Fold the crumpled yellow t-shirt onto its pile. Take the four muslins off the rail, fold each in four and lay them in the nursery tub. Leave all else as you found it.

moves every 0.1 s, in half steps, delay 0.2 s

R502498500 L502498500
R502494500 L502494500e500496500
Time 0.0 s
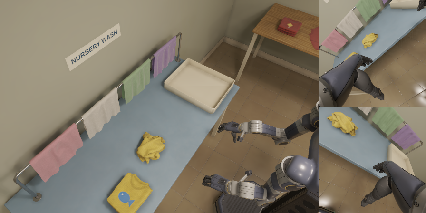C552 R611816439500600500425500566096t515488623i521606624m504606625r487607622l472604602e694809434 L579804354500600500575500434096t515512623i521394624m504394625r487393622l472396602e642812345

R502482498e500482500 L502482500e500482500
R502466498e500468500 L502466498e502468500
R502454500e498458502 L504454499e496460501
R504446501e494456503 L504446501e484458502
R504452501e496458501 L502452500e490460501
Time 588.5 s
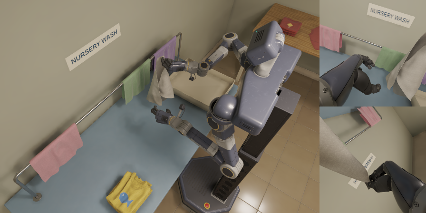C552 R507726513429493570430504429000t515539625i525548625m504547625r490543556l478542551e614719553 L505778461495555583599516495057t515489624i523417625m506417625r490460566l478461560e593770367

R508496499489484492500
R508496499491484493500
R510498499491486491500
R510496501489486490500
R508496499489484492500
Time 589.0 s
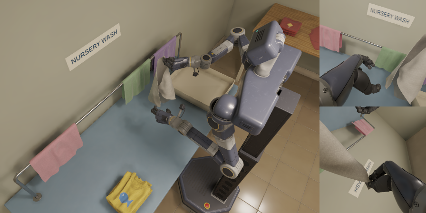C552 R509726513419506559441502419000t515539625i525548625m504547625r490543556l478542551e623711555 L506778461495555583599516495057t515489624i523417625m506417625r490460566l478461560e593770367

R508496501491484493500
R508496501491484491500
R508496499489484490500
R508498499489484492500
R506498501491486493500
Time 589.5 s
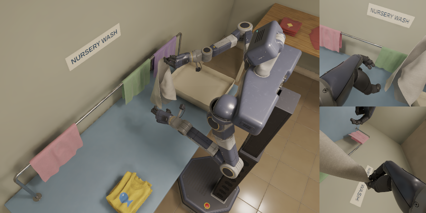C552 R511726513412518545454498411000t515539625i525548625m504547625r490543556l478542551e631702556 L506778462495555583599516495057t515489624i523417625m506417625r490460566l478461560e593770367

R506496501491486491500
R508496499489484490500
R508498499491486493500
R504498499495492495500
hold
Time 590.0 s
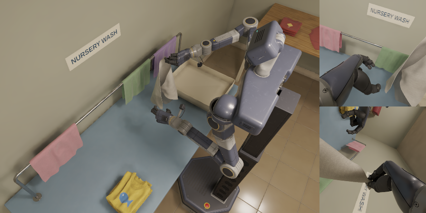C552 R512726513409529530467493406000t515539625i525548625m504547625r490543556l478542551e635695555 L506778462495555583599516495057t515489624i523417625m506417625r490460566l478461560e593770367

hold
hold
hold
R503500496
hold
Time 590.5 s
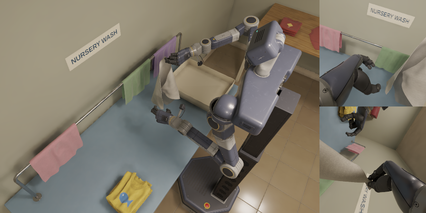C552 R512726513409530529468492406000t515539625i525548625m504547625r490543556l478542551e635694555 L506778462495555583599516495057t515489624i523417625m506417625r490460566l478461560e593770367

hold
hold
hold
hold
hold
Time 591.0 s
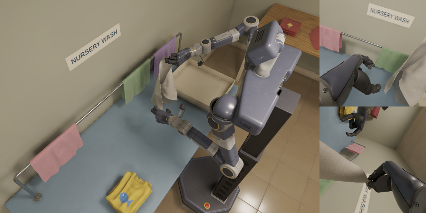C552 R512726513409530529468492406000t515539625i525548625m504547625r490543556l478542551e635694555 L506778462495555583599516495057t515489624i523417625m506417625r490460566l478461560e593770367

hold
hold
hold
hold
hold
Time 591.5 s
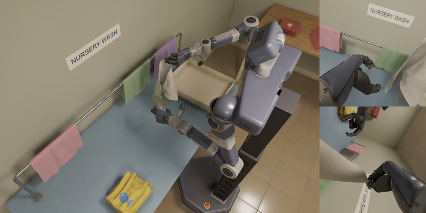C552 R512726513409530529468492406000t515539625i525548625m504547625r490543556l478542551e635694555 L506778462495555583599516495057t515489624i523417625m506417625r490460566l478461560e593770367

hold
hold
hold
hold
hold
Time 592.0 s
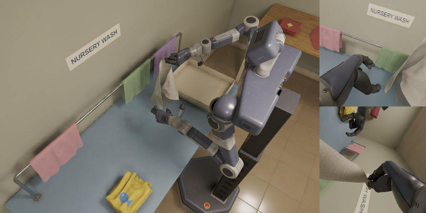C552 R512726513409530529468492406000t515539625i525548625m504547625r490543556l478542551e635694555 L506778462495555583599516495057t515489624i523417625m506417625r490460566l478461560e593770367

hold
hold
hold
hold
hold
hold
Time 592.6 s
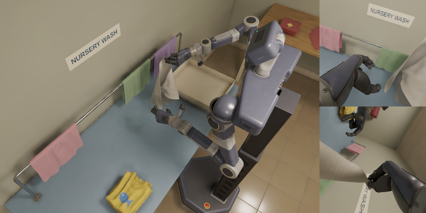C552 R512726513409530529468492406000t515539625i525548625m504547625r490543556l478542551e635694555 L506778462495555583599516495057t515489624i523417625m506417625r490460566l478461560e593770367

hold
hold
hold
hold
hold
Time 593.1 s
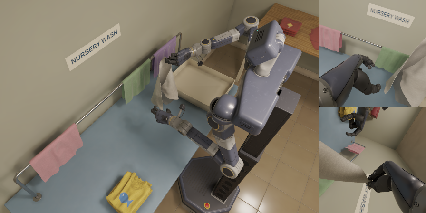C552 R512726513409530529468492406000t515539625i525548625m504547625r490543556l478542551e635694555 L506778462495555583599516495057t515489624i523417625m506417625r490460566l478461560e593770367

hold
hold
hold
R477506503500502500500 L499504490
R453512508502506500500 L496510483
R449518507502506500500 L495514481
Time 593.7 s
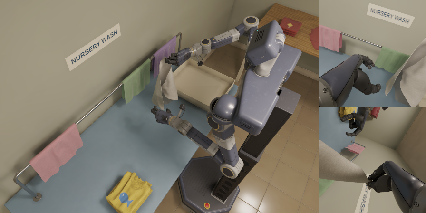C552 R511726513409530529467492406000t515539625i525548625m504547625r490543556l478542551e633695555 L506778461495555583599516495057t515489624i523417625m506417625r490460566l478461560e593769367

R457520506502506500500 L497514481500500498500
R469522504502508498500 L500514482
R482526501500508498500 L504514482
R494530499500508498500 L506518483
R503534496500508498500 L506522483500502500500
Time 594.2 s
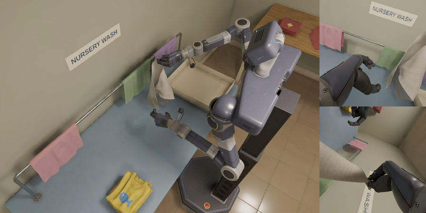C552 R499732515412530535461494408000t515539625i525548625m504547625r490543556l478542551e622700556 L504782457496555583599515495057t515489624i523417625m506417625r490460566l478461560e593767362

R505540495500510498500 L509524481
R503546494501510496500 L511524481
R505546493501508496500 L510524483
R507542493500508498500 L510522485500502498500
R511536491 L510520485
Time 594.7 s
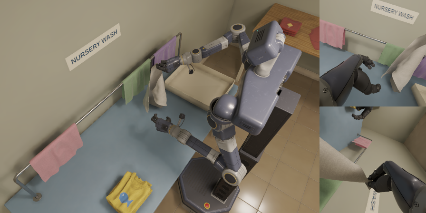C552 R499744515416533543453495412000t515539625i525548625m504547625r490543556l478542551e619710555 L507789452497555583599515494057t515489624i523417625m506417625r490460566l478461560e592763355

R518534488 L508518485498502500500
R524534485 L506516487
R529534482 L506514489500502498500
R531532478 L508514489
R534528474500500498500 L508514489
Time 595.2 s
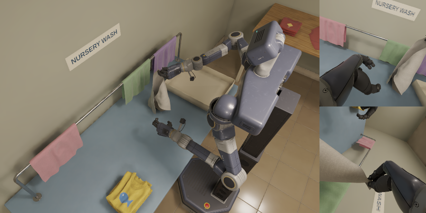C552 R504754512417533545451496413000t515539625i525548625m504547625r490543556l478542551e623723553 L508794448499556583599514492057t515489624i523417625m506417625r490460566l478461560e588759347

R536524475e521526493 L505512491500502500500
R536524477e523528491 L505512491
R534520476e524528489 L507512493
R532516476e524526489 L509514493498502498500
R534516476e524526489 L509514493
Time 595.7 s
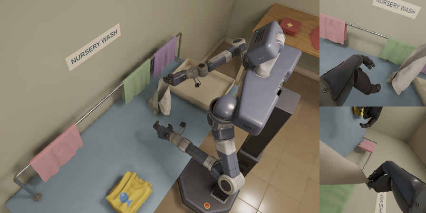C552 R513762506417534545451496413000t515539625i525548625m504547625r490543556l478542551e630732551 L510798446500556583599513491057t515489624i523417625m506417625r490460566l478461560e583755343

R534516476e526526487 L507512495
R534516476e526526485 L509512495
R536514477e528524486 L509514495
R536512475e528522486 L507514495500502500500
R536512475e528520484 L507512495
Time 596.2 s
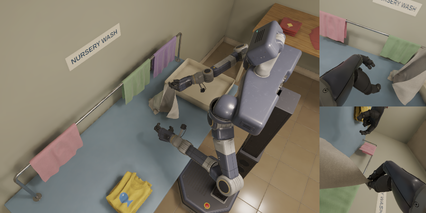C552 R521767500417534545451496413000t515539625i525548625m504547625r490543556l478542551e638740547 L512802445502556582599512490057t515489624i523417625m506417625r490460566l478461560e581754340

R536512475e531520482 L507512495
R538510473e531518482 L507512495500500498500
R540508473e531516482 L506512497500502498500
R540506471e533514482 L506512497
R540504471e531512482 L507512495
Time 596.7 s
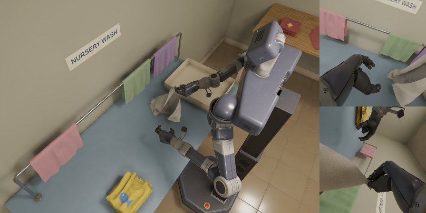C552 R531770493417534545451496413000t515539625i525548625m504547625r490543556l478542551e646745541 L513805444503556583599510489057t515489624i523417625m506417625r490460566l478461560e576752338

R538502475e528510484 L506510497
R525500483e517504490 L504506499
Re504500499
hold
hold
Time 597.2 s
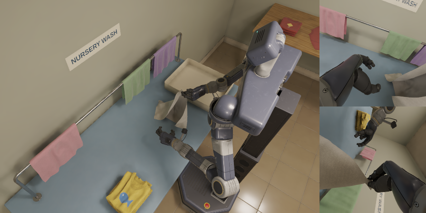C552 R540771487417534545451496413000t515539625i525548625m504547625r490543556l478542551e652747538 L514808443504556583599511488057t515489624i523417625m506417625r490460566l478461560e575752338

L500498498
hold
hold
R504500501
hold
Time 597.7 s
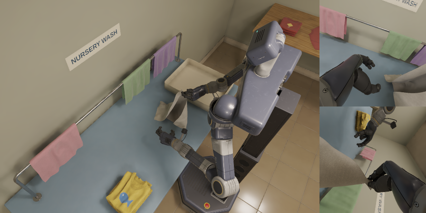C552 R540771487417534545451496413000t515539625i525548625m504547625r490543556l478542551e652747538 L514808443504556583599510488057t515489624i523417625m506417625r490460566l478461560e575752337

R502498500
hold
R502498498500500502500
hold
R502500498
